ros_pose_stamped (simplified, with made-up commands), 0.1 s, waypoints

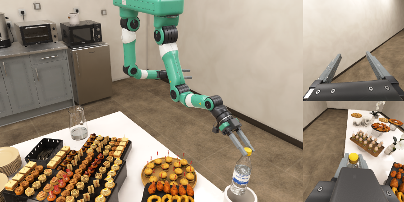R 5 -786 369, 0 -87 -50, -100 0 -1, 31. L 424 91 331, 87 -49 2, -47 -85 -24, 80. Base. Camera -746 -1280 994, 47 76 -45, 85 -52 1
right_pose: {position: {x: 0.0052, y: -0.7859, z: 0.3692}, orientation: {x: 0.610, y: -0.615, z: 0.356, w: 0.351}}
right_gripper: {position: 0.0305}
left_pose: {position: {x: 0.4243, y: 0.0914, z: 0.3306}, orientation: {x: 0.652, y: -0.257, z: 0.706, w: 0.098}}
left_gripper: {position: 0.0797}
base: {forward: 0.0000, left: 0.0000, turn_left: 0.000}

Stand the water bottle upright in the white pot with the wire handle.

right_pose: {position: {x: 0.0103, y: -0.7872, z: 0.3338}, orientation: {x: 0.613, y: -0.611, z: 0.356, w: 0.353}}
right_gripper: {position: 0.0000}
left_pose: {position: {x: 0.4244, y: 0.0910, z: 0.3306}, orientation: {x: 0.651, y: -0.261, z: 0.706, w: 0.101}}
base: {forward: 0.0000, left: -0.0001, turn_left: 0.000}
